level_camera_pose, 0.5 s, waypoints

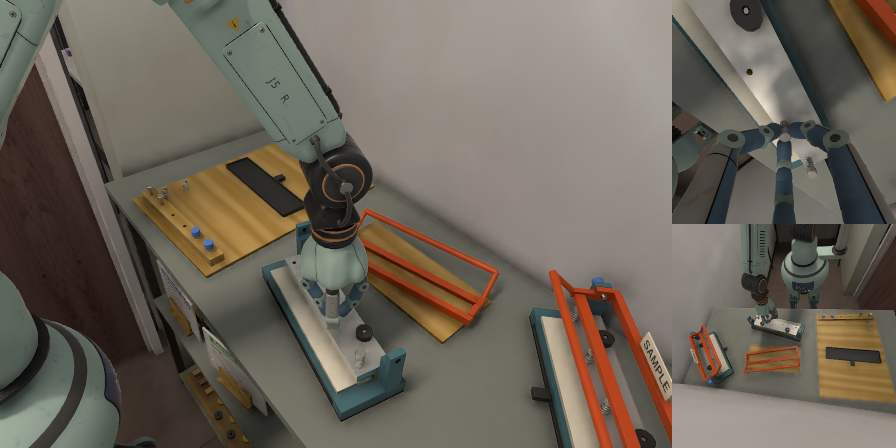R 10 529 445, 2 100 -2, 84 -3 -54, 10, tips 0 -12 146, 12 7 146, -12 7 146. Base. Camera 614, 2 63 78, 100 -3 0
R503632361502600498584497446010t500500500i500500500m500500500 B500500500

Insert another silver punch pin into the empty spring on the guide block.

R503632361502600498584497446025t500492500i505503500m495503500
